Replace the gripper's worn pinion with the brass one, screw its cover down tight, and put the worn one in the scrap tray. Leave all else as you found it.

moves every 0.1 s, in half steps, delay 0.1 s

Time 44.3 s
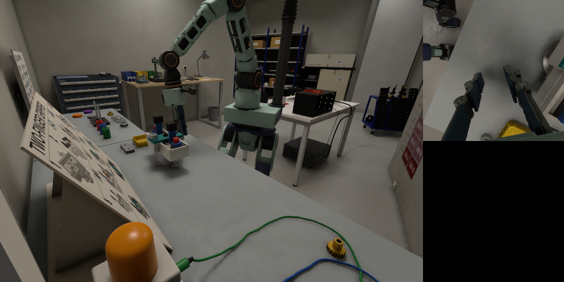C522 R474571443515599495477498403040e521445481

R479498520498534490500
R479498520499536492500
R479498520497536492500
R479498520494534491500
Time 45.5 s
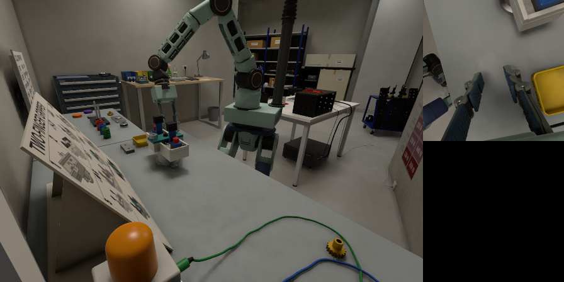C522 R460570455520591463415497447040e510447490

R475504522489534492500
R473504522489534492500
R475504522489534492500
R479504520485532496500
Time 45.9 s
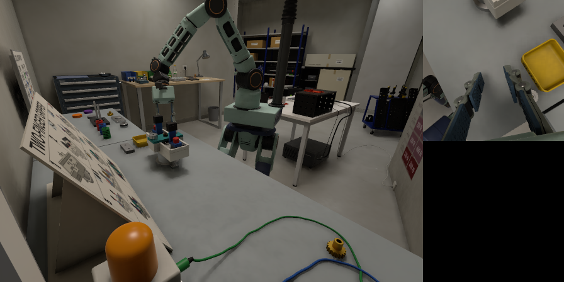C522 R455571459515587453405499468040e507448493

R480504515482532501500
R482504515482532503500
R484504515482530503500
R484504515482530503500
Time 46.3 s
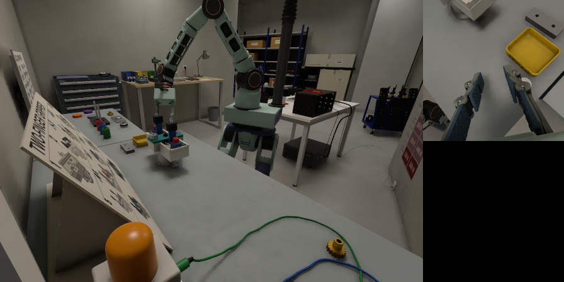C522 R451572463502580439400497492040e504448498

R482504515482532501500
R480504515482532501500
R480504515482532503500
R480504517482532503500
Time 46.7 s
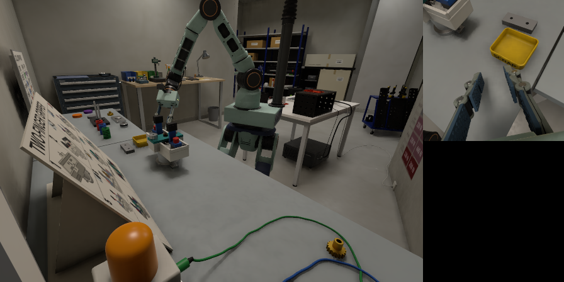C522 R446573466484569430402497519040e501449505

R482504517482530503500
R482504515482528503500
R484504515486524502500
R488504512490518502500
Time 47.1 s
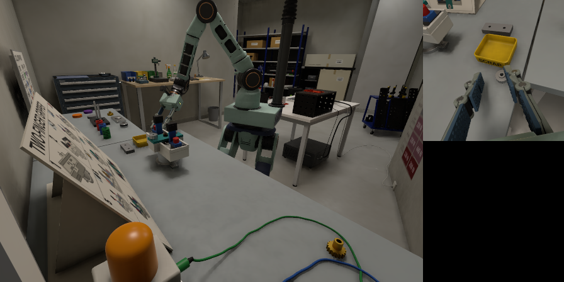C522 R442574470468560427408499540040e498451508

R493502507494512501500
hold
R498500500498502500500
hold
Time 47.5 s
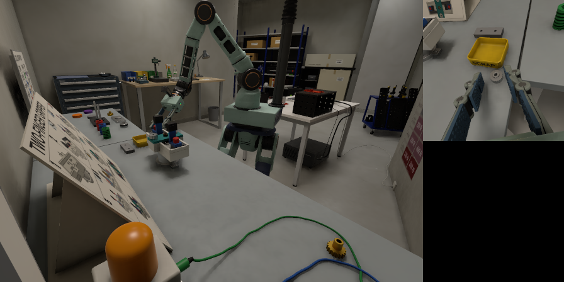C522 R441574471463558427410500545040e497452509

hold
R495510493500500500503
R490520485500500498503
R490522485500500498503
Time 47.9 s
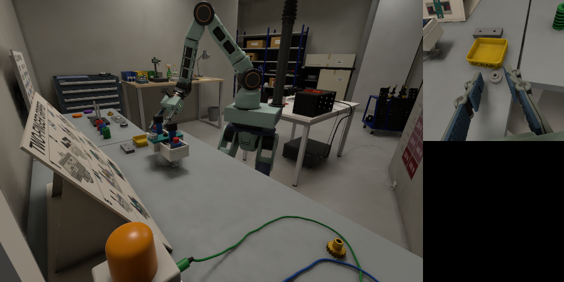C522 R440576469463557427411500545043e494454508

R494518489500500500495
R494516491
R497514492
R497508496
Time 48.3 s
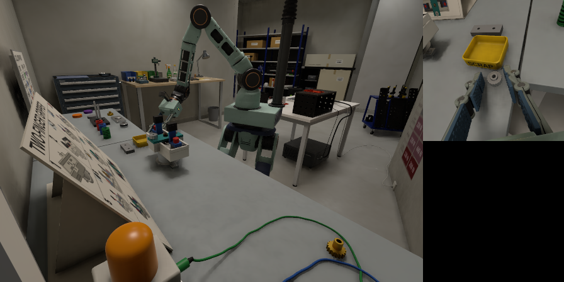C522 R439580467464557427411500545038e491457507

R500502498
hold
R502500500502500500462
hold
R500500500
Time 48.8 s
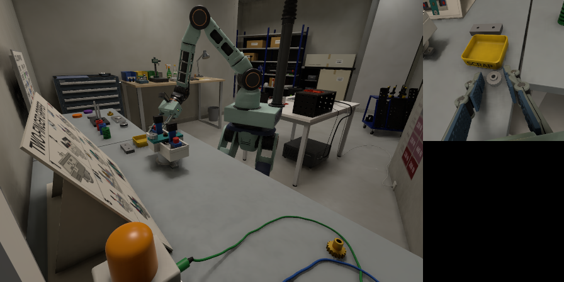C522 R439580467463558427411500545035e491457507

hold
hold
hold
hold
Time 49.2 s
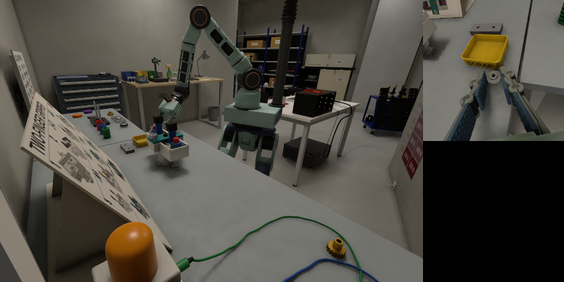C522 R439580467463558427411500545025e491457507

hold
R502488500502498500500
R504478497506496497500
R507478495511490494500
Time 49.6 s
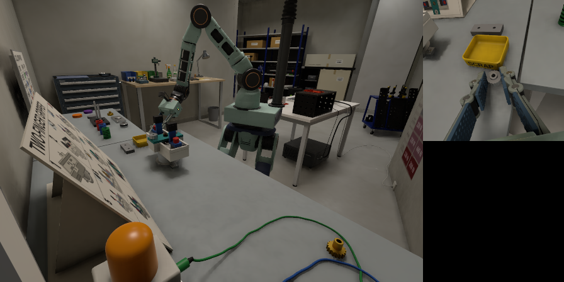C522 R439578467465559428410500543024e494454506

R509486493519484493500
R513490492525480490500
R515488490527478490500
R517488489529478491500
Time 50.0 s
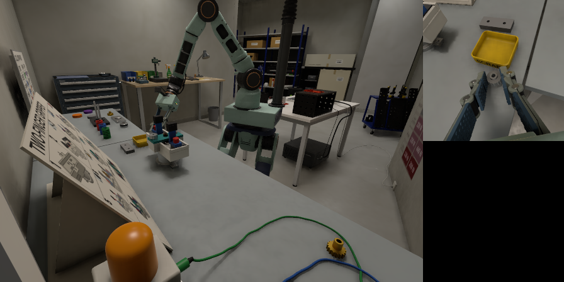C522 R442575465479573435405500530024e502449503

R520490489529480491500
R522492486529480493500
R522492486530478495500
R526492486530478495500
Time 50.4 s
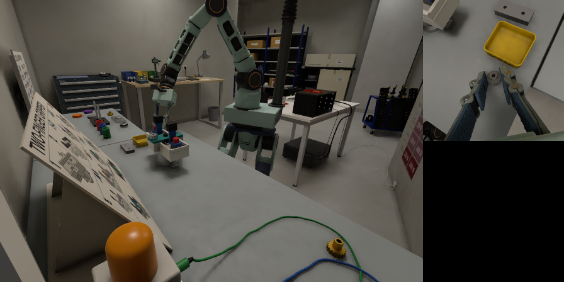C522 R446574463491585448401499517024e507446498

R528494485530478495500
R528496485530478497500
R530496485530478499500
R530496485531478501500
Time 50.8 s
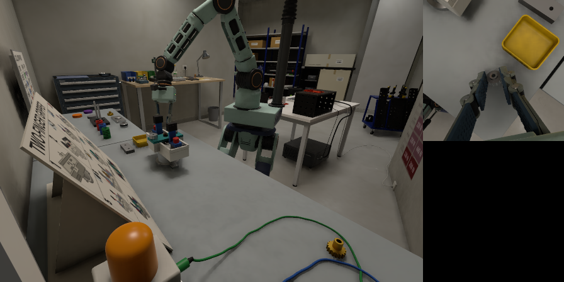C522 R453572459500596470400500498024e516444489

R532498485531478501500
R532500485531478503500
R532500485531478503500
R532502485529480505500
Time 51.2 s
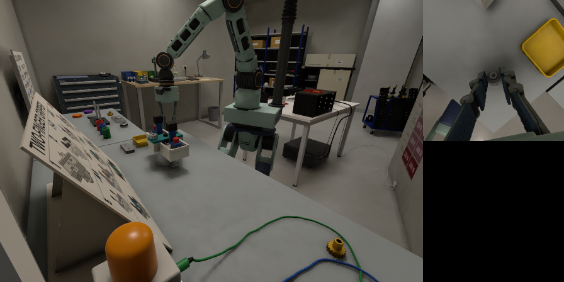C522 R460572456501600493402499481024e523445480

R532504485529478505500
R532504487530478507500
R532504487530478509500
R532506487528478510500
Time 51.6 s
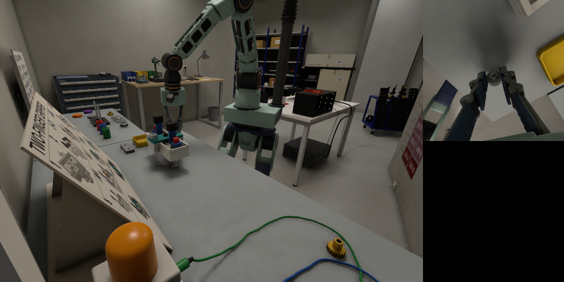C522 R466572453495599512405499468024e529446473

R530508487528478510500
R527510490528480512500
R527510490528480514500
R525510492527478516500
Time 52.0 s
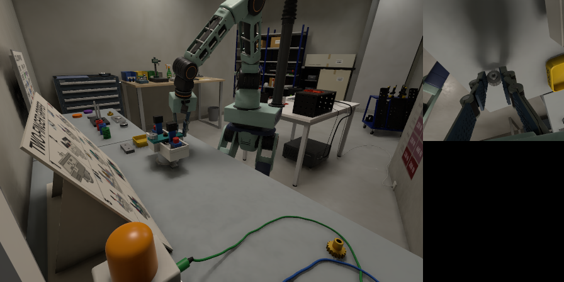C522 R472574451483593531412500453024e538449464

R521510493525478516500
R517508493520482513500
R514508496516486510500
R510512498511492506500
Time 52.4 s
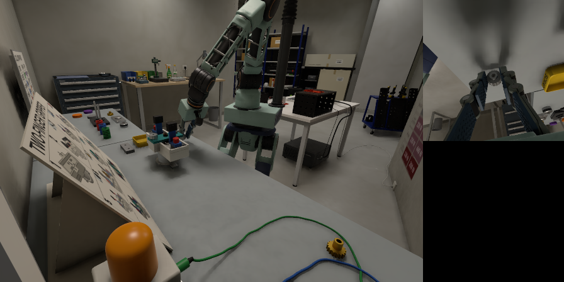C522 R477576449467584543421500439024e551455454

R506516499505496503500
R502512500
R500504500500500500500
hold
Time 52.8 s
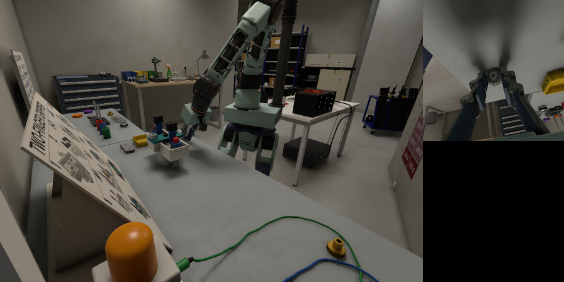C522 R477579449464582545422500438024e552457452

hold
hold
R500502500
hold
R500502500
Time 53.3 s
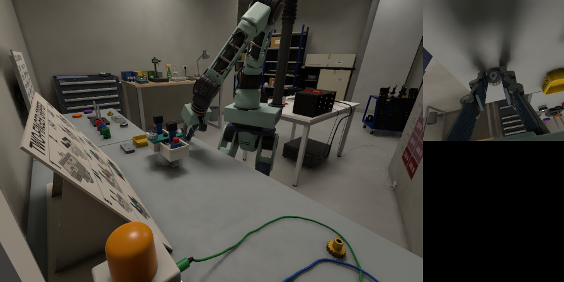C522 R477579449465582545422500438024e552458451

R500504500
hold
R500504500
R500500500
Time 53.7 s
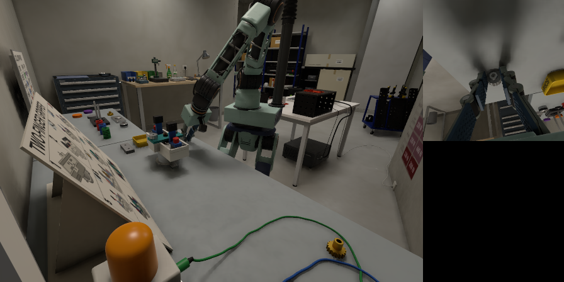C522 R477580449464582545422500438024e552458451

hold
hold
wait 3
R500500500500500500515
hold
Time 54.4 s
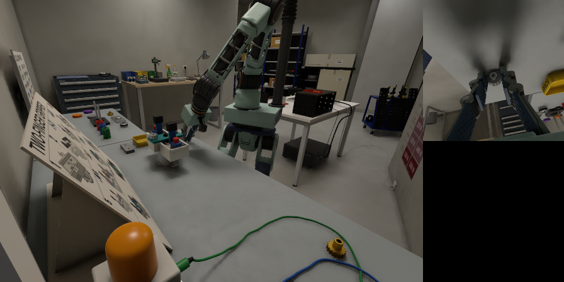C522 R477580449465582545422500438024e552458451

hold
hold
hold
hold
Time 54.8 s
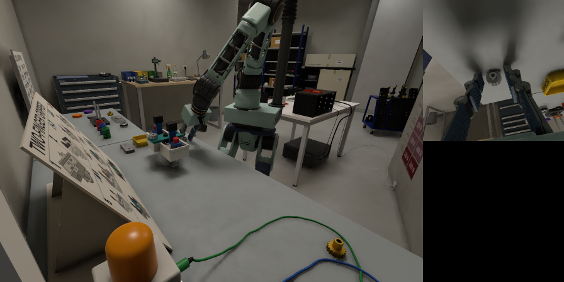C522 R477580449465582545422500438040e552458451

R500498500
R500492500495500497500
R500488502491500491500
R499490504484500486500
R497492505477500481500
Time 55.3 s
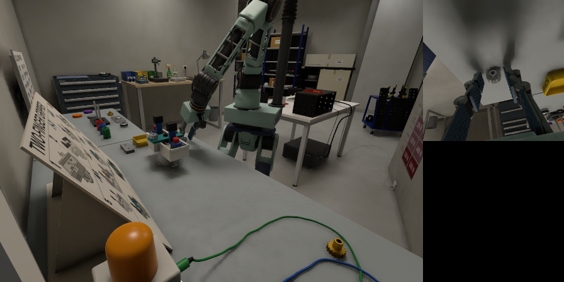C522 R477578449468586541422500438040e550455454

R497492505472500478500
R495492505472500478500
R497494505472500478500
R497496505472500478500
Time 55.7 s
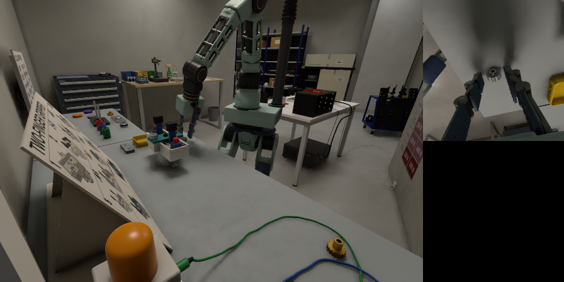C522 R476576450482596523422500438040e541447467

R495496507472500478500
R495498507472500478500
R495498505472502478500
R495498505472502478500
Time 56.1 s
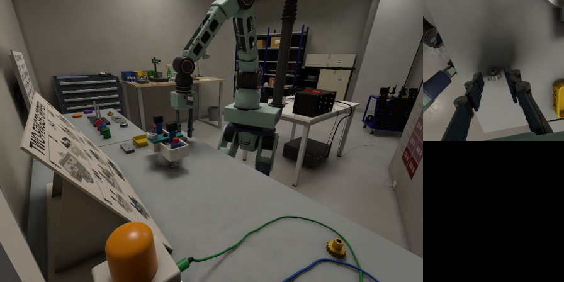C522 R475576451499600502422500438040e531442479

R495500505470500476500
R495502507470500476500
R495502507472500478500
R497504507472500478500
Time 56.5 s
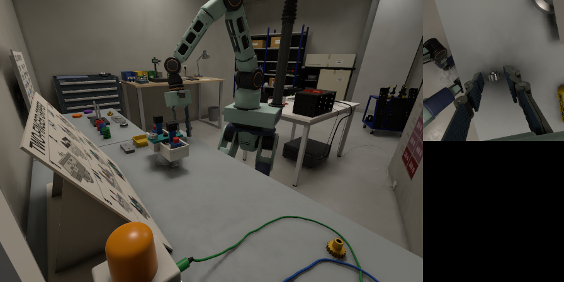C522 R474576453517596479422501438040e518444488

R497504505470500478500
R495506505470500478500
R495506505472500478500
R497506507472500478500
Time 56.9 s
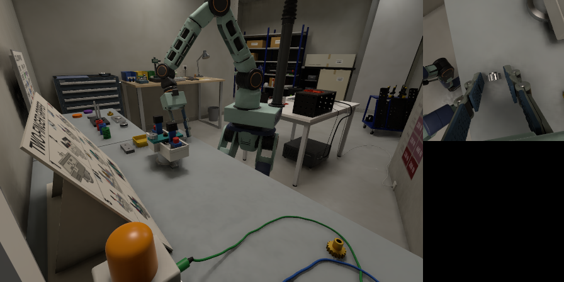C522 R473577454531587462422500438040e509447491

R497506505473500480500
R496504503477500483500
R498504502484500486500
R498502502491500491500
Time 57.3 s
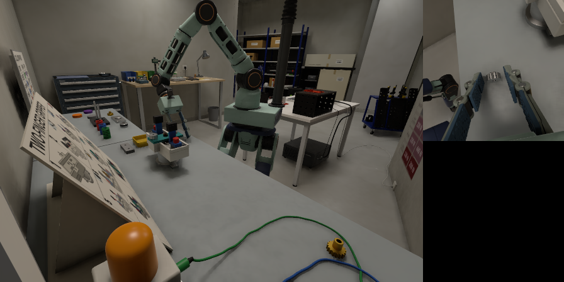C522 R473578455543572446422500438040e494456496

hold
R500500500
hold
hold
R499508504
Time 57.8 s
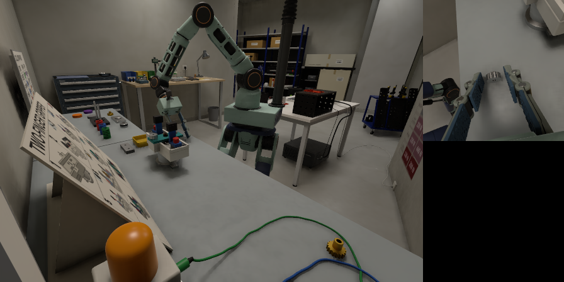C522 R472578455544571445422500438040e493457497

R499516506
R499512504
hold
R500500500
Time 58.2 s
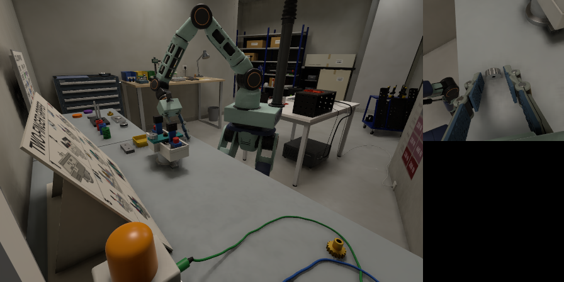C522 R472580456544571445422500438040e492458497

R500500500500500500460
hold
hold
hold
hold
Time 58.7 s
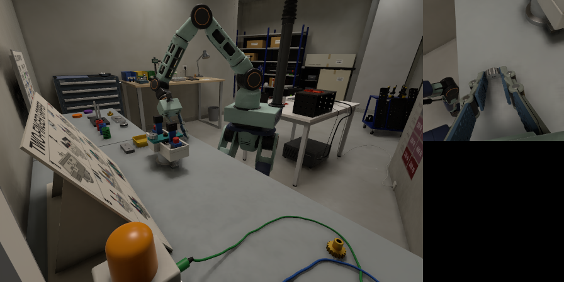C522 R472580456544571445422500438025e492458497

hold
hold
hold
R502492498503500504500
R503482495507500507500
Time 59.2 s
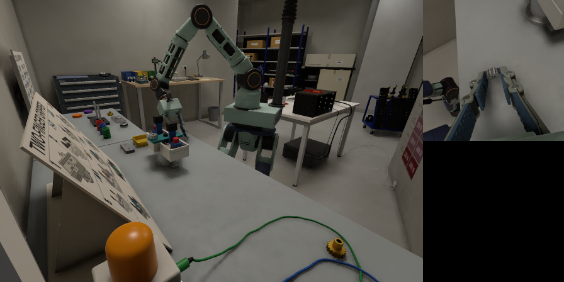C522 R472580456544571445422500438024e493457497

R505482493516500514500
R505486491525500518500
R508490489527500520500
R510490486530500522500
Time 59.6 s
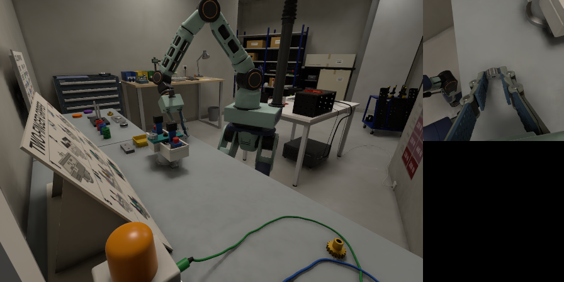C522 R473576454535582456422500438024e505449493

R510490484532500523500
R509490482530500524500
R511492482530500524500
R511494482530500524500
